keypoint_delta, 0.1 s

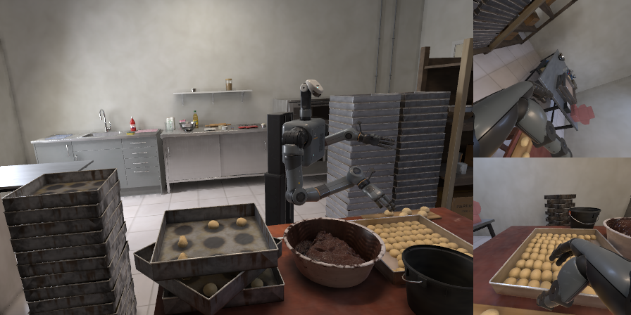R 744 602 1350, 62 78 -11, -7 -8 -99, 68, tips 17 4 124, 27 89 125, 6 89 124, -13 41 67. L 908 336 1727, 43 -2 -90, -84 -37 -40, 96, tips 17 13 122, 29 -106 123, 6 -107 125, -18 -107 121. Base. Camera 722, -1 23 97, 100 4 0

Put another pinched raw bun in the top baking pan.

R520511544487507516498508507t500500500i500500500m500499501r500500500 B500500500
